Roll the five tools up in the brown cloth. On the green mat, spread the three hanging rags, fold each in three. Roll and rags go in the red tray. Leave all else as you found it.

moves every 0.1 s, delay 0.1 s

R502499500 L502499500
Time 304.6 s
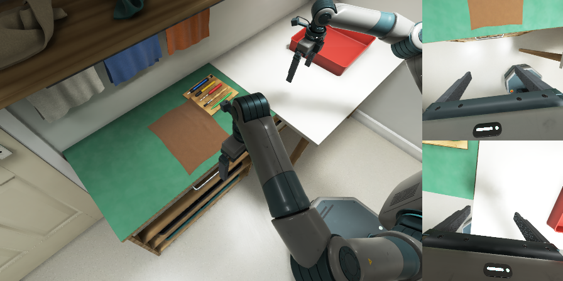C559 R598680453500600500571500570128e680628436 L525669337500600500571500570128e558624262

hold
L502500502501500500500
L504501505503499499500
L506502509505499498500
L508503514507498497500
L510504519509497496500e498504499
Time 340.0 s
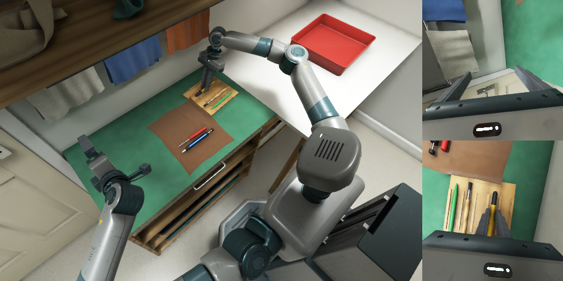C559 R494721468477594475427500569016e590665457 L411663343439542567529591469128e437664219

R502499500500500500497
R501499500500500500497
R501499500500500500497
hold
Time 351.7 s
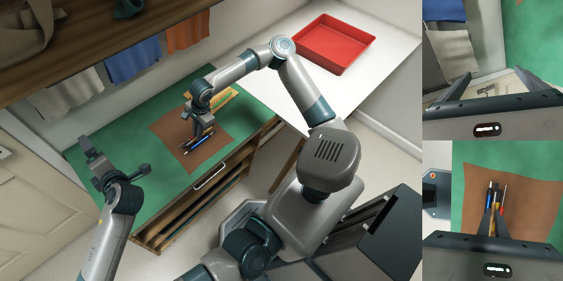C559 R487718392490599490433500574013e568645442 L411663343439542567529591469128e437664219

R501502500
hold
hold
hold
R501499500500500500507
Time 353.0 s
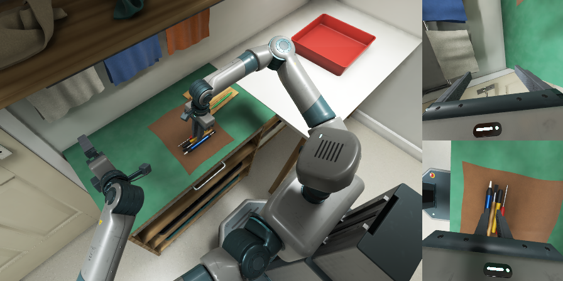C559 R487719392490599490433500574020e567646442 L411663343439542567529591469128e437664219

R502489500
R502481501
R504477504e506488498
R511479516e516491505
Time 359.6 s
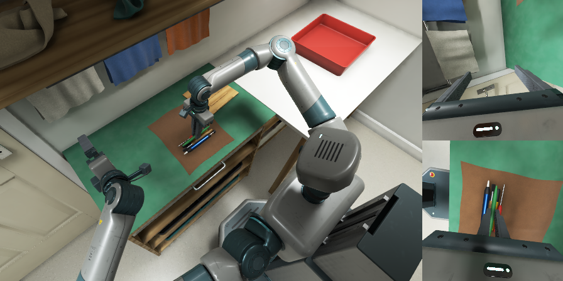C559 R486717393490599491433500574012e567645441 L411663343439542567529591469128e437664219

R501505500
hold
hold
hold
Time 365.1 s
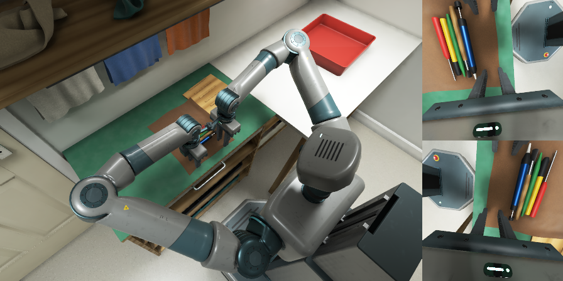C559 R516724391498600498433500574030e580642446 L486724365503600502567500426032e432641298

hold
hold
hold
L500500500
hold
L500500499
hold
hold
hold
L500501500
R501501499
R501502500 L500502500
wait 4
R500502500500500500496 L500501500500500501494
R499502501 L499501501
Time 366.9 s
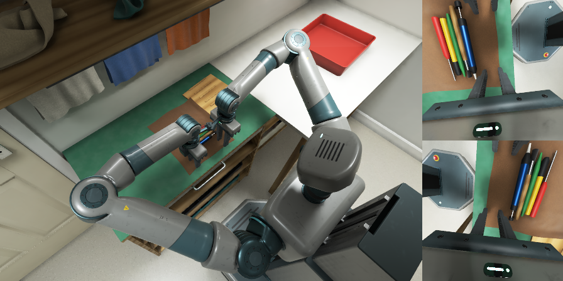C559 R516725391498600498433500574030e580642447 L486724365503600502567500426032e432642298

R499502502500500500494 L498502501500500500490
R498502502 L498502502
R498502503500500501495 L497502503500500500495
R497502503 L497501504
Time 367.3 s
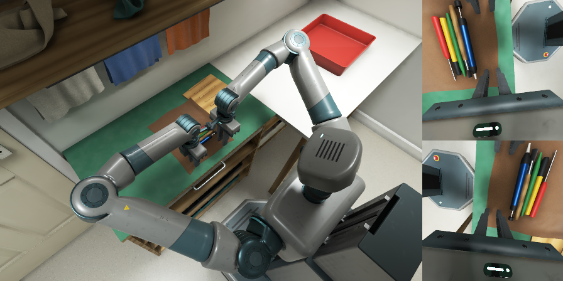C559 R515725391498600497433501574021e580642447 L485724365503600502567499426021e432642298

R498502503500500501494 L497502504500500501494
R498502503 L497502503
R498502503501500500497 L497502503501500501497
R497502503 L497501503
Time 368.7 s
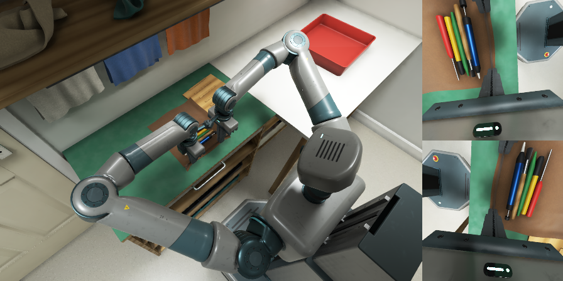C559 R514725393498600497433501574002e580643447 L484724367503600502567499426002e432643299

R497492504 L497492504501501501500
R497487504 L497487504
R496485504 L496485504500500500500
R495486505499500499500 L495486506499500499500
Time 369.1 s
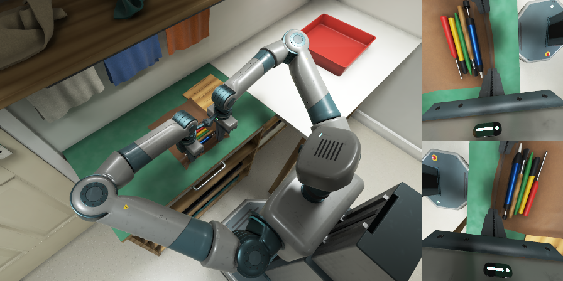C559 R512723394497600498432500574002e581642447 L482723369502600502567500426002e432642299

R494488507498500498500 L494488507498500498500
R493490508497500497500 L493490508497500497500
R493490509497500497500 L493491509497500497500
R492491509497500497500 L493491509496500497500
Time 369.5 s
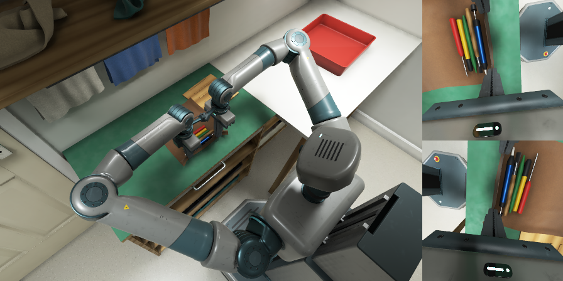C559 R510718397499600496432503574002e580642447 L480718371505600501567497426002e432641299

R492492509496500497500 L492492509496500497500
R492494509496500497500 L492493510496500497500
R492496510496500496500 L491496510496500496500
R491497510496500496500 L491497510496500496500e503503513
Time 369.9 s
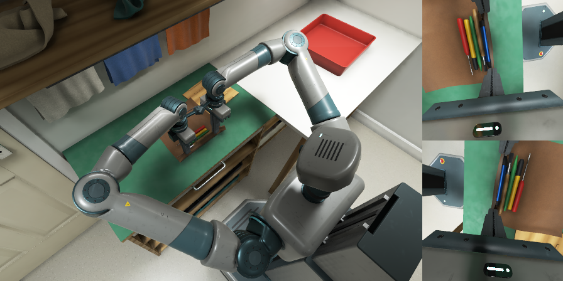C559 R507716400503600491433509573002e579643447 L477716374509600496567491426002e433642302

R491498511495500496500 L491499510495500496500
R491499510495500496500e489507498 L491499510495500496500
R491500511495500496500 L492499510495500496500
R491500510496500496500 L491499511496500496500
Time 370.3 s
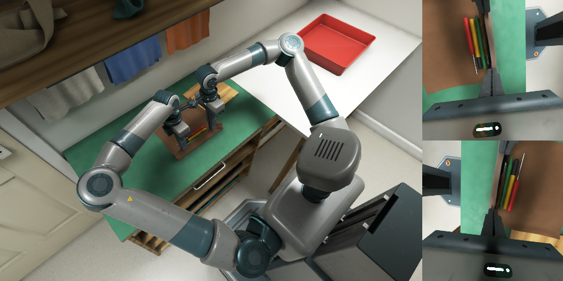C559 R504715404508599485433516573002e576646446 L474715378514599490566483427002e434643306

R491500510496500496500 L491500510496500496500
R492500509495500496500 L491501510495500496500
R492501509495500495500 L492501509495500496500
R492502509495500495500 L493501509495500496500
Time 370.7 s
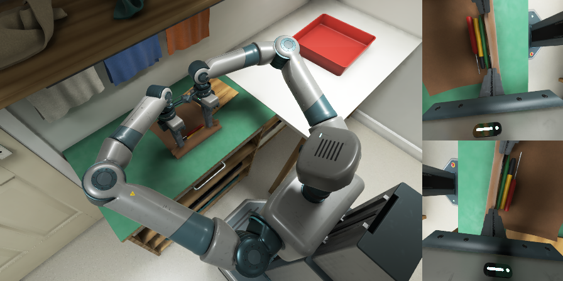C559 R500715407513597480434524572002e573648446 L470715382519597485565476428002e434646310

R493502508495500495500 L493502508495500496500
R494502507495500496500 L494503508495500496500
R494503507495500496500 L494503508495500496500
R494503507495500496500 L494503507495500496500
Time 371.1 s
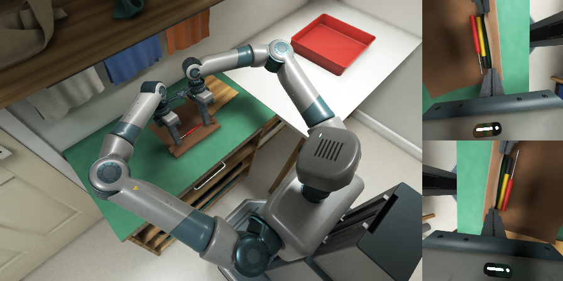C559 R498716411519595474436532570002e568652445 L468716385524595479563468430002e435649316

R494503506496500496500 L495503506495500496500
R496502505497500497500 L496502504496500497500
hold
R500499501
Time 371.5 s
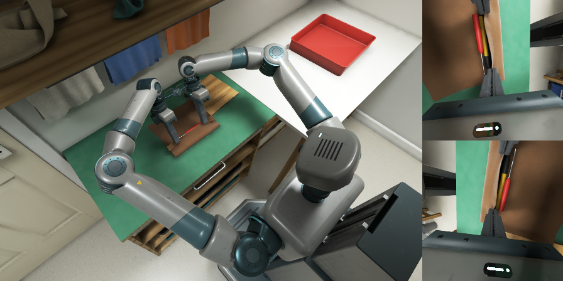C559 R495718413523592469438539568002e564656444 L466717387529592473562461432002e437652321

L501499500
hold
hold
hold
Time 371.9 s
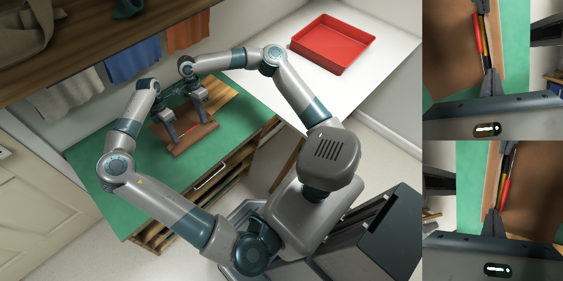C559 R495717413524592468438539568002e564656443 L465718388529592473562460432002e437653321

hold
hold
R501499499500500500510 L500499500500500500510
R500499500501500500506 L500498500501500500506
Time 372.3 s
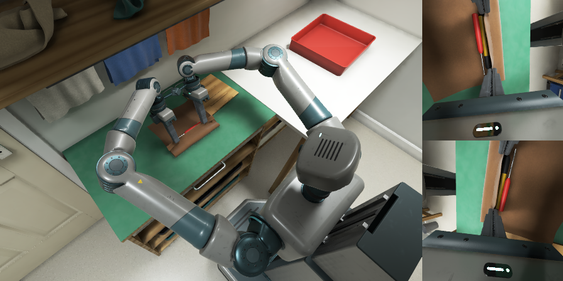C559 R495718413524592468438539568002e564656443 L465718388529592473562460432002e437653321

R498498501501500501505 L499498501502500501506
R496498502503500502500 L498497502503500502500
R495497503504500503516 L496497504504500503507
R493498505506500505500e500492497 L494497507506500505500e501493498
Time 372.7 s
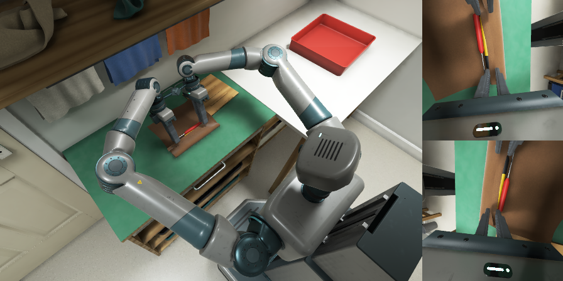C559 R494717414523592470438538568017e563655443 L465717388528592474562462431016e437652321

R490499509508500507504 L491498510508500507504
R488500512509500509500 L489500512510500509500
R487501514511500510504 L487500514511500510504
R487500515511500510500 L486501515511500510500
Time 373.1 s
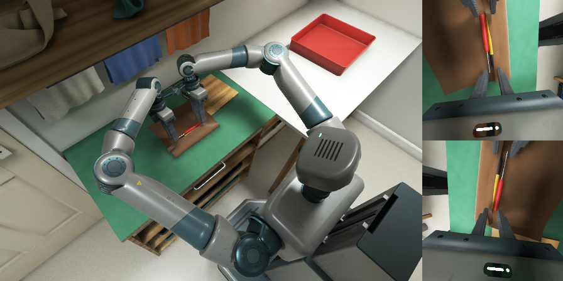C559 R491717417516596477435528571028e564652443 L462717391521596482564473428028e437649319

R485500517511500511500 L485500517511500510500
R481498521510500510500 L481498521510500509500e502495501
R477497527509500508500 L477497527509500508500
R474497530507500506500e487498492 L474497530507500507500
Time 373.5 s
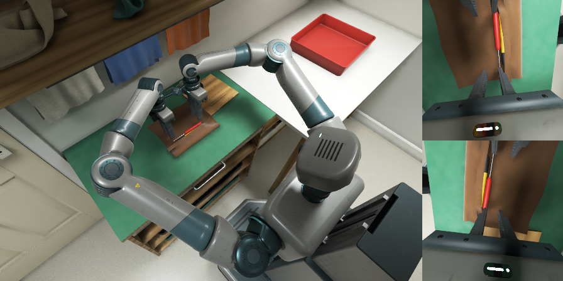C559 R485718423505599490433511573032e566650443 L456717397510599495567489426032e436648317

R472498530506501505500 L473498531506500505500
R473501529 L474501529
R477503526 L476503526
R482505522 L481505521
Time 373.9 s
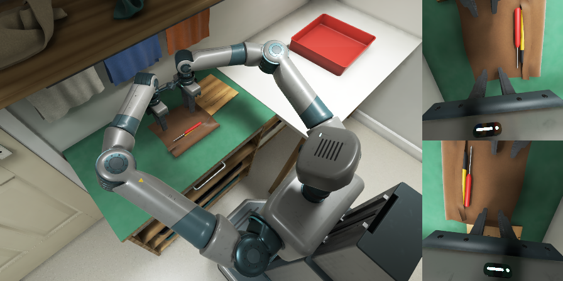C559 R476717433499600497433501574032e562650440 L447717408504600501567498426032e438648322

R486504517 L486505516
R492502510 L492502509
R497500504 L497500504
hold
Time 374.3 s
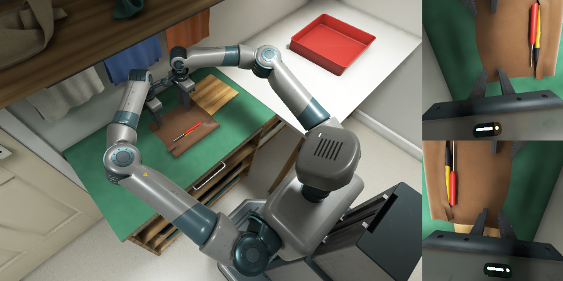C559 R470719440498600497433501574032e557653438 L441719414504600502567499426032e441652327

hold
hold
R506496497500503500495 L499497497501500500500e500498499
R513492494501507500483 L496495494502499499500
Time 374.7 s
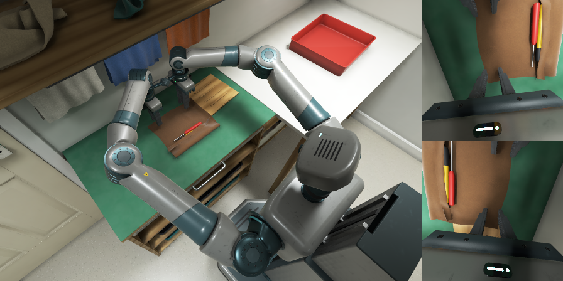C559 R470719440498600498433501574032e556653438 L441719414504600502567499426032e441652328

R522487490501513500500 L493492489504499497500
R528483487501517499492e523483508 L491490486505500495500
R532482485501519499500e524479507 L489489484506500495500
R534482484501520498495 L489489483506500494500
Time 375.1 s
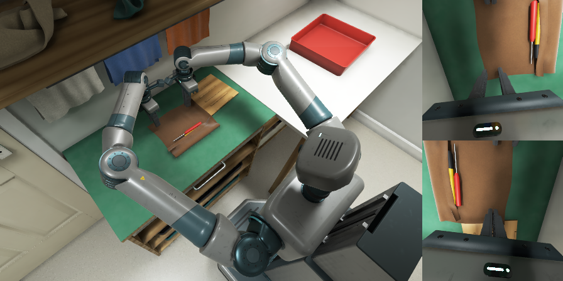C559 R476716437498600499443500582003e562649440 L438717412506600506567500426032e438651322

R534486482500521498500 L489491483507500493500
R534492480500521499500 L488493483507500492500
R534498477500521499500 L488495483508500492500
R533501475499521499500e523490506 L488496482508500491500
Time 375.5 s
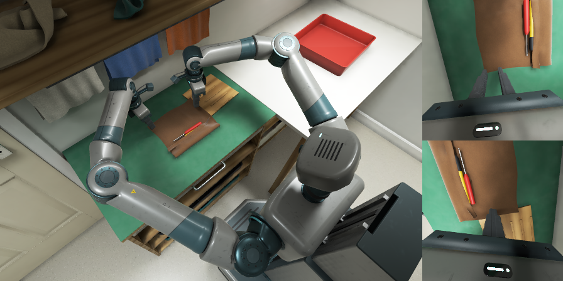C559 R487711431499600501465499594000e572642443 L434714406514598514567501426032e432653312

R533502474499521500500e521489504 L488496482508500491500
R533503474499520500500e521490504 L489496482508500491500
R530506475499518500500e517492503 L490497484508500492500
R527509479499516499500 L491498486507500492500
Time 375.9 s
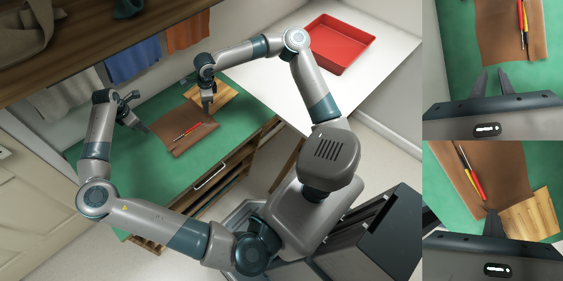C559 R498712423499600501489499599000e580638445 L430713400524594523567501426032e428657301

R518513485499511499500 L494498491
R511516492
R505519497
R502519500
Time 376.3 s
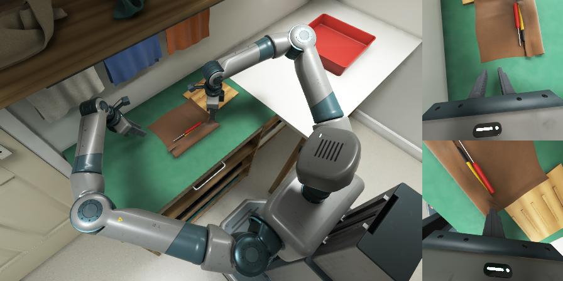C559 R505716417500600501504500600000e584637446 L427712396531591529567501426032e425661294

R498515502
R496509504 L501499499
R494504505
R493501506
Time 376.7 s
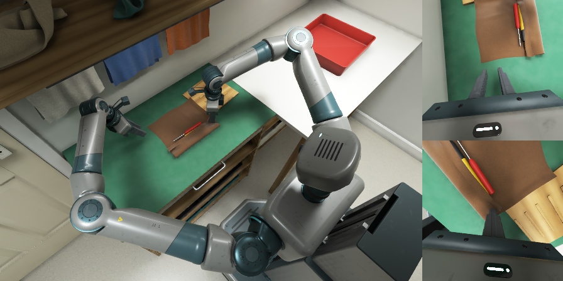C559 R504722418500600500504500600000e583640447 L427712397531591529567501426032e425661294

R492500506
R492499506
R492498504
R491497502
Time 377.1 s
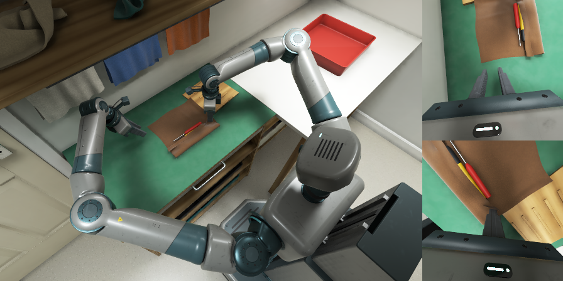C559 R501722420500600500504500600000e581641447 L427712396531591529567501426032e425661294

R491497498
R492496495
R493496494
R493496493e491496494
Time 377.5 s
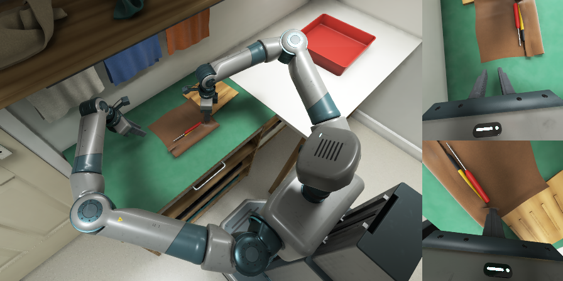C559 R498721420500600500504500600000e578641445 L427712396531591529567501426032e425661294

R494496494e492497495
R496497495
R498498497
hold
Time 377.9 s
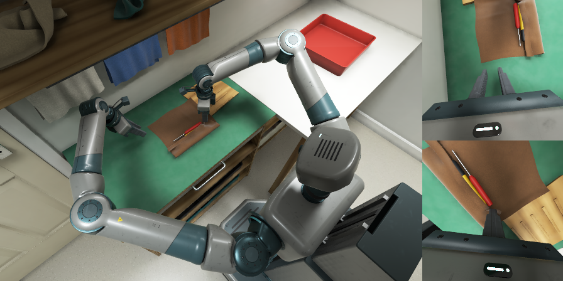C559 R496720418500600500504500600000e576640444 L427712396531591529567501426032e425661294

hold
hold
R502497499500498501500 L506499499500500501497
R502495498500495501500 L511499497499500501500
R503491496499491502500 L518499496498500502494e501495500
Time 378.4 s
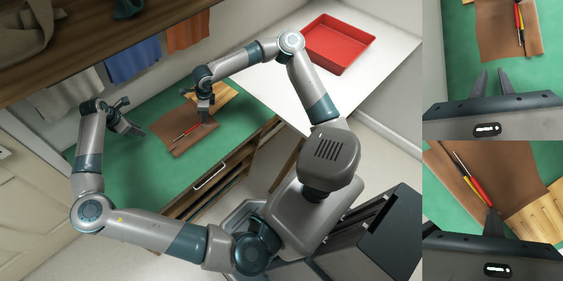C559 R495720417500600500504500600000e576640444 L428712396530591529567501426029e425661294

R503489495499488502500 L524499494497500502490e502491499
R502490493498485503500 L530499493497500503500
R500492491498483504500 L534499493496500504496
R498494489498481504500 L538501493496500504500
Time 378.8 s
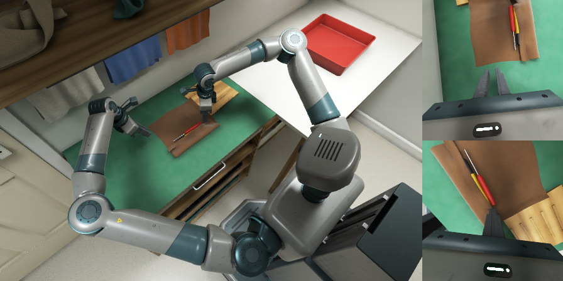C559 R496717416498600499491501600000e577640444 L435713395528592526568500426019e426658293

R497496488499480505500 L541501493495500505497
R496497487499480505500e500506503 L543502492495500505500
R496497487499480505510e499506502 L544502492495500505500
R495497486498479505506e498507502 L543502492495500505500
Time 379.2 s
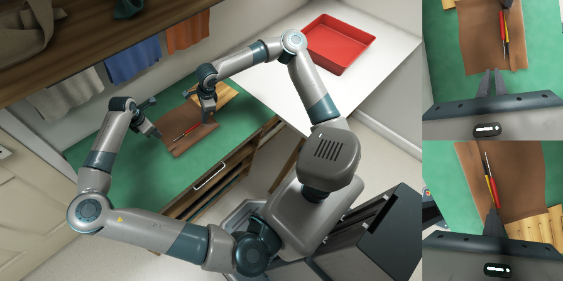C559 R495716412493600496468502595000e578642446 L448713392522595521568500426012e427654293

R495498487498479505496 L543502492495501505496
R495499487498480505500 L543502493495501505500e509484517
R496499487499481505500 L542502493495500504500e510484518
R497502489499484504500 L535505494496500503500
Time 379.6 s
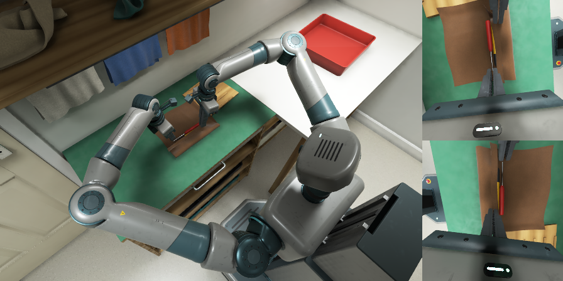C559 R493715407489599492446501584003e578644447 L462714390516597516567501426005e429649297

R497506491499489503500 L526508495497500502500
R498510494499494501500 L517512497
R499512496 L510513499
R500510498500499500500 L505510500500500500500
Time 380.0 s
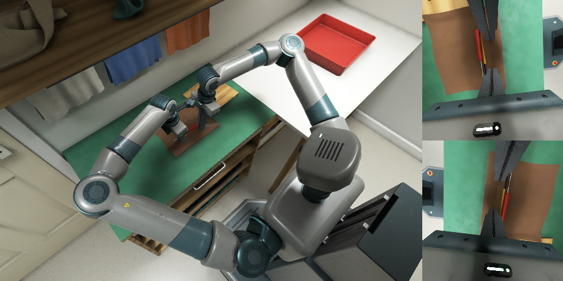C559 R491717404487598489433500575003e577647447 L472717389513598512568500426005e431646302

R501507499 L502506500
L501503499
R501502500 L501502499500500500497
hold
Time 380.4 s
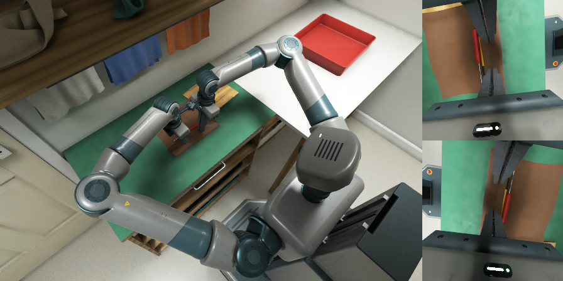C559 R491720404487598488433500574003e577649448 L473720389513598512568500426005e431648303

L500500500500500500507
hold
hold
hold
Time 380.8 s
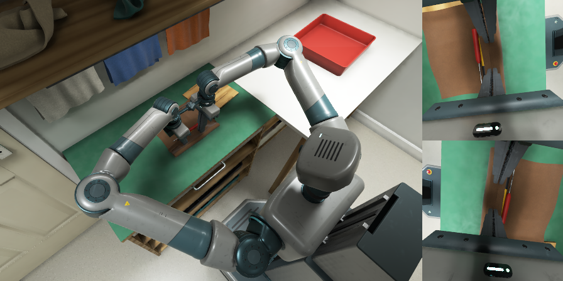C559 R491720404487598488433500574003e577649448 L473721389513598512568500426004e431648303

hold
hold
hold
hold
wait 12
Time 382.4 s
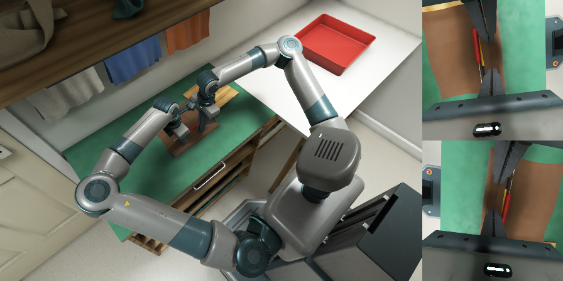C559 R491720404487598488433500574003e577649448 L473721389513598512568500426004e431648303

hold
hold
hold
hold
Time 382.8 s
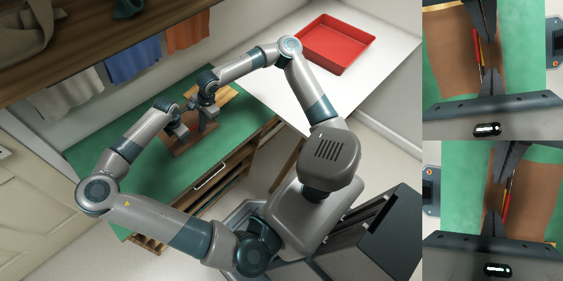C559 R491720404487598488433500574003e577649448 L473721389513598512568500426004e431648303

hold
hold
hold
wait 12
R500500500500500500506 L501499500500500501505
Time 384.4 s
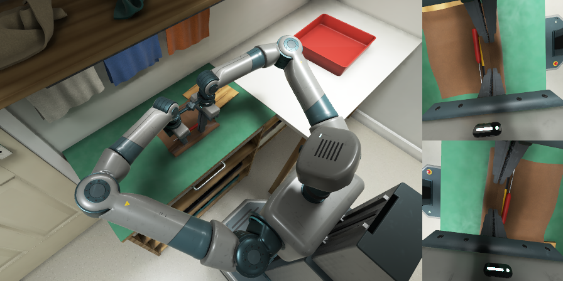C559 R491720404487598488433500574003e577649448 L473721389513598512568500426004e431648303

R499500501500500500509 L500500501500500501508
R499500501 L499500501
R499501501500500500504 L499500501500500500504
R499500501 L499499501
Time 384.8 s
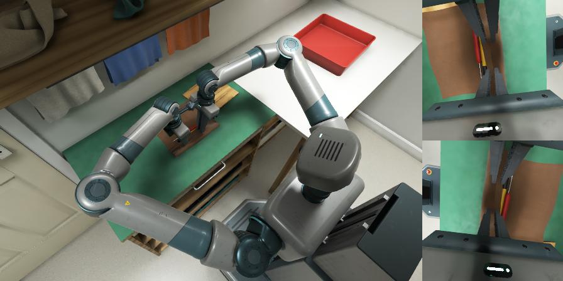C559 R491720404487598488433500574011e576649448 L473721389512599512568500426012e431648303

R499500501500500500504 L499499502500500500504
R499500501 L499500502
R499501501500500500504 L499500502500500500504
R499500501 L499499502
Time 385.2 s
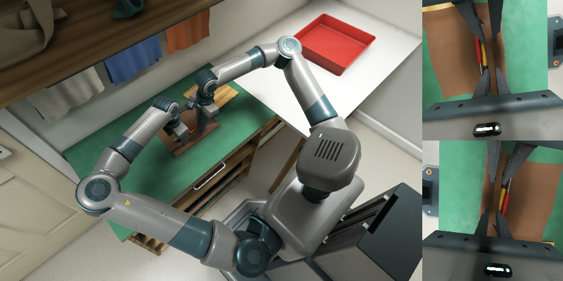C559 R490720405487598488433500574019e576650448 L472721390513599512568500426020e431648304

R499500501500500500504 L499499501500500500503
R499499501 L499498501
R499500501500500501504 L499498502500500500504
R499499501 L499498502
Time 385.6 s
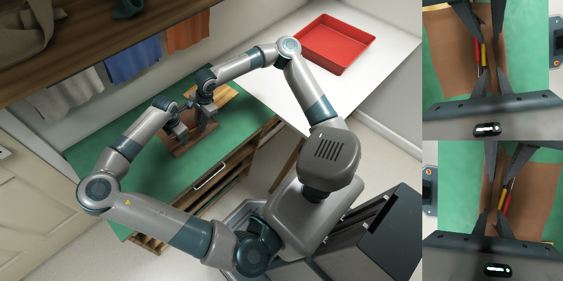C559 R490720406487598488433500574027e576650448 L472721390513599512568500426027e431648304

R499499501501500500505 L499498502501500500505
R499499502 L499499502
R498499502500500500505 L499499502500500500504
R498499502 L498499502
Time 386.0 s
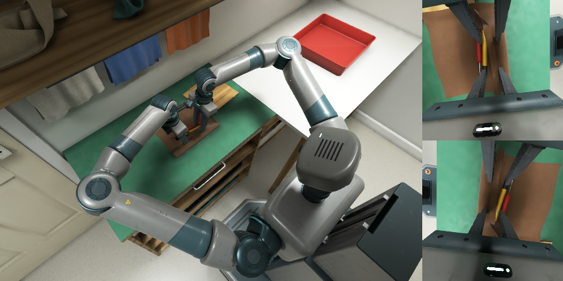C559 R489720406487599489433500574036e575650447 L471720391513598512568500426036e431648304

R498500502500500501504 L499499502500500500505
R499499502 L499499502
R499499502500500500505 L499499502500500500505
R499499502 L498499502
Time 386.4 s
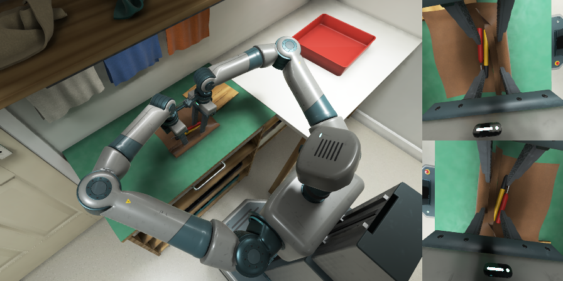C559 R488720407487598488433500574044e575650448 L470720392513598512568500426045e431649305

R498500502 L498499502
hold
hold
hold
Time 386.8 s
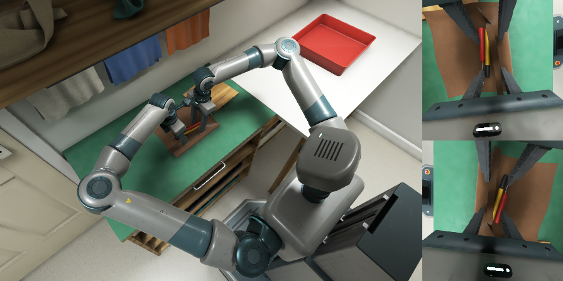C559 R487720408487598488433500574049e575651447 L469720393513598512568500426050e431649305

hold
hold
hold
R501500500 L501500500
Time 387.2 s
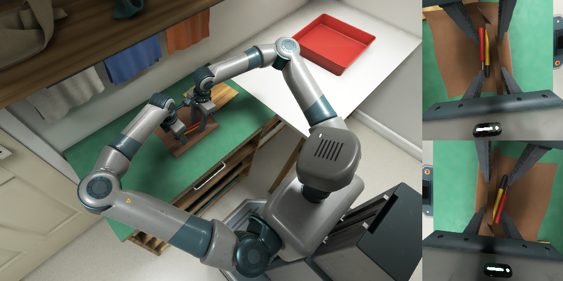C559 R487720408487598488433500574049e575651447 L469720393513598512568500426050e431649305

hold
R500500501 L500500501
R499500502 L498500502
R498500503 L497500503
